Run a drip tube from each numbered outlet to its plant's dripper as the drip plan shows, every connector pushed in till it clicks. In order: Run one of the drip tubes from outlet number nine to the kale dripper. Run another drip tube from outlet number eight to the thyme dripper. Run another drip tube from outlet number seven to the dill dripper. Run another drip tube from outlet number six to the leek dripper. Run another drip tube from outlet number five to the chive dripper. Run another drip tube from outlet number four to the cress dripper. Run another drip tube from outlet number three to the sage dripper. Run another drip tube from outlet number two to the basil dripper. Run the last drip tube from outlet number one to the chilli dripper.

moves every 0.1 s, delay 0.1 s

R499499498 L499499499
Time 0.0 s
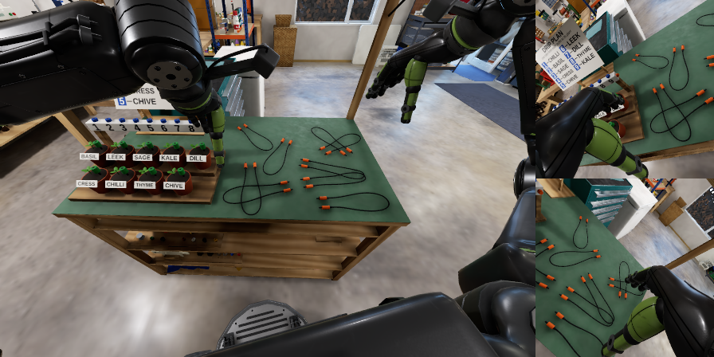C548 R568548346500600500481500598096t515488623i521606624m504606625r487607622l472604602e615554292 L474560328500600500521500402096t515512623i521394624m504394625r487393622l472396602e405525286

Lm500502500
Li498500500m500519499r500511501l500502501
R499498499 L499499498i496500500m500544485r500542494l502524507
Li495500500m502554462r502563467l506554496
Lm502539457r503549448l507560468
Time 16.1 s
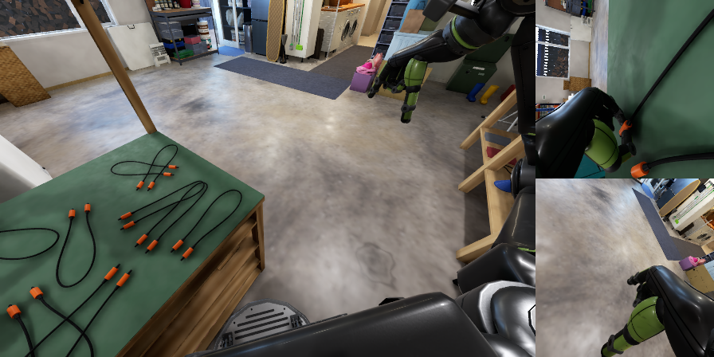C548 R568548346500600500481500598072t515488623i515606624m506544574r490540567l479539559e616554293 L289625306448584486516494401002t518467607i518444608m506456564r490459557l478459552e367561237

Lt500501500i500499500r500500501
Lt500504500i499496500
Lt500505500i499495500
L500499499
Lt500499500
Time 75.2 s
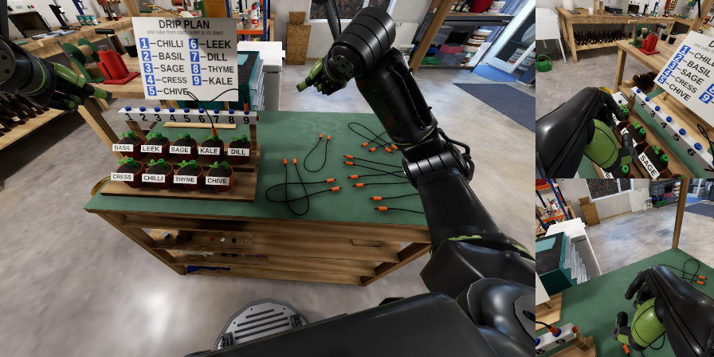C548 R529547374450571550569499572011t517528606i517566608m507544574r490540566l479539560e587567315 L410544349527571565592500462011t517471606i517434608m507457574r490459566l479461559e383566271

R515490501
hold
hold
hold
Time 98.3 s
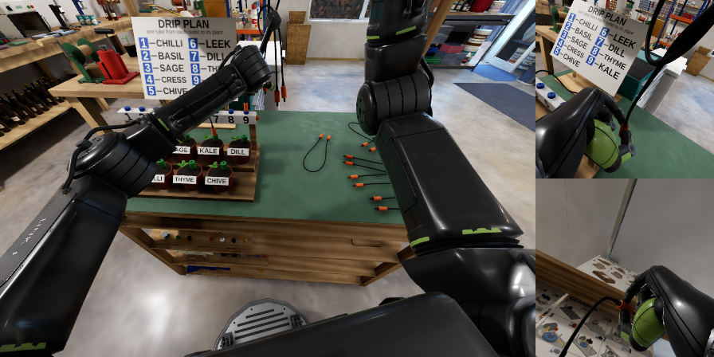C548 R519442383481500598500400500001t515534607i519555608m507545563r490543556l478542551e552537322 L498557396550561561575505434002t518467607i519443608m507457569r490459561l479461555e438552302

Lm500500497l500500498
Lm500500497r500499497
hold
Li501509495m500499498l500499499
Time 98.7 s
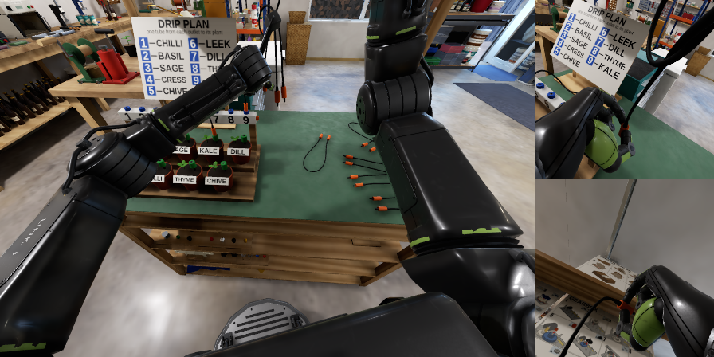C548 R519442383481500598500400500001t515534607i519555608m507545563r490543556l478542551e552537322 L498557396550561561575505434001t517466606i520444609m507457565r490459558l479460553e438552302

Lr499499498
hold
Lm500499499r499499499l500499499
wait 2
Lt501496498i500506497
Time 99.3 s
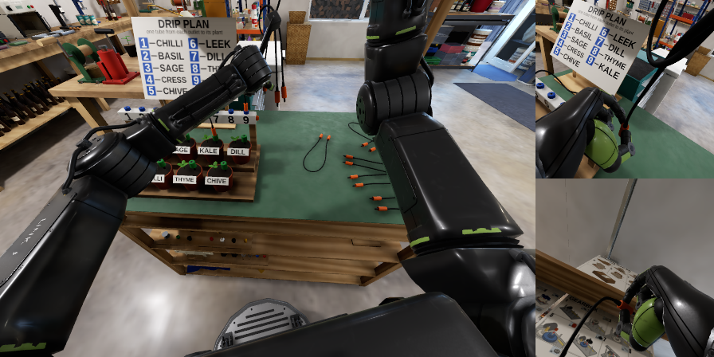C548 R519442383481500598500400500001t515534607i519555608m507545563r490543556l478542551e552537322 L498557396550561561575505434002t517466606i520444609m507455563r490458556l478459551e438552302

Lt500499499i500502499
Lt500502500i500499500
Lt500504500i501496500
Lt500507500i500491499m500501501r500501501l500501501
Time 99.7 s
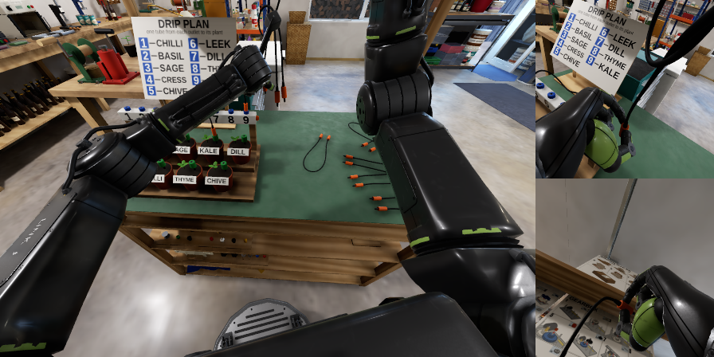C548 R519442383481500598500400500001t515534607i519555608m507545563r490543556l478542551e552537322 L498557396550561561575505434005t518468606i520442609m507455563r490458556l478459551e438552302

Lt499512501i498485499m500501505r500501504l500501504
Lt499507501i497489499m500502507l500501503
Lt500503500i498495500m500501507r500501507l501501505
Li499500500m499500506l501501504
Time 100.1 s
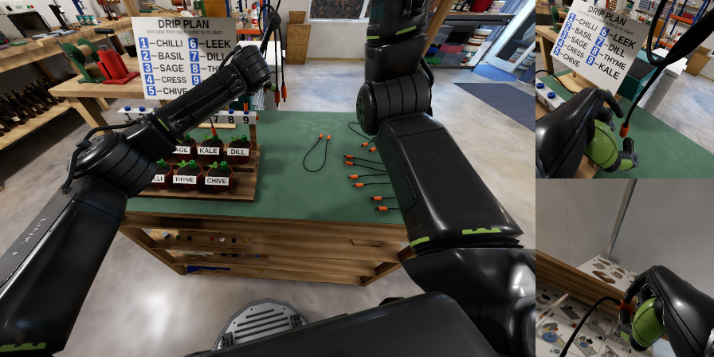C548 R519442383481500598500400500001t515534607i519555608m507545563r490543556l478542551e552537322 L498557396550561561575505434021t517478607i518428608m507457569r490459560l478460554e438552302

Lr500501505l501501504
Lr500500502
Lm500500501r500500501
L497498497
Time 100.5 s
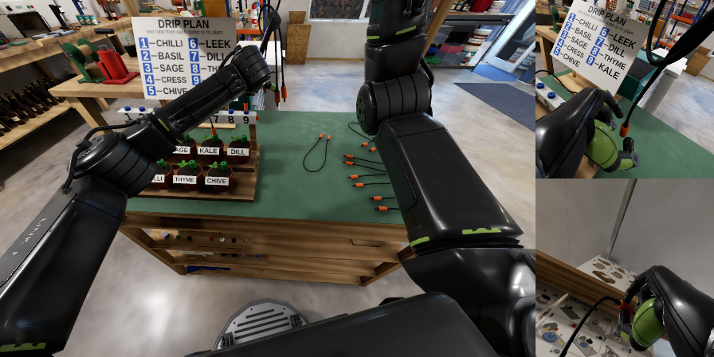C548 R519442383481500598500400500001t515534607i519555608m507545563r490543556l478542551e552537322 L498557396550561561575505434020t517478607i517429608m506456574r490460566l479461559e438552302

L494498493e491496499
L491498488e484492498
L487498483e479495497
L483498478
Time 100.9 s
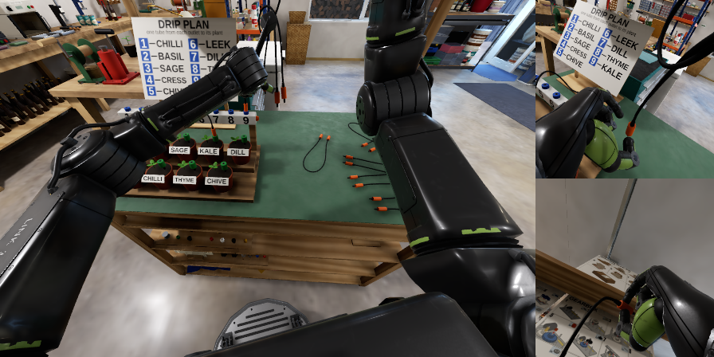C548 R519442383481500598500400500001t515534607i519555608m507545563r490543556l478542551e552537322 L496557393550561562575505434020t517478607i517429608m506457574r490460566l479461559e434551301

L480497471
L479497464499498500500
L483496456498496501500
L489495451497494501500e483496494
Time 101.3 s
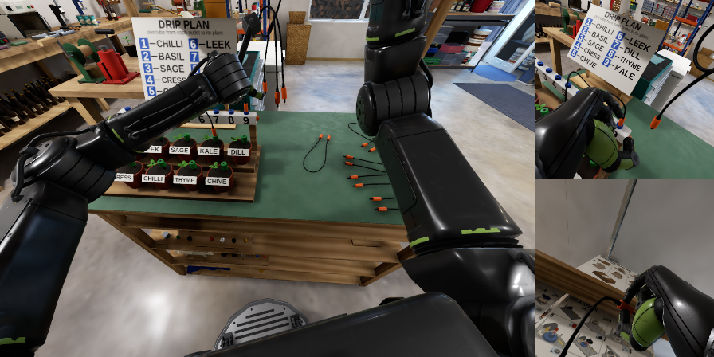C548 R519442383480500598500400500001t515534607i519555608m507545563r490543556l478542551e552537322 L488556380548561562576505436020t517478607i517429608m506457574r490460566l479461559e422552298

L498495449495491501500e496489498
L507496450494490501500e511486503
L517497452494490501500e519474504
L524498455495490501500e527461503
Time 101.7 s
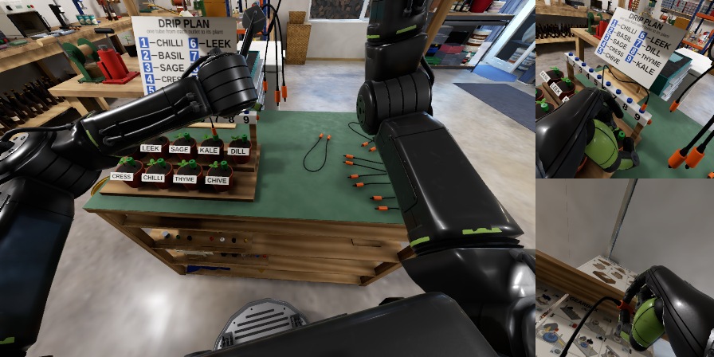C548 R519442383480500598500400500001t515534607i519555608m507545563r490543556l478542551e552537322 L488554358540566564584502446020t517478607i517429608m506457574r490460566l479461559e419549298

L530500458495490502500e536459502
L530500465495491502500e538466501
L518500480497495501500e524482500
L505499493e507494499
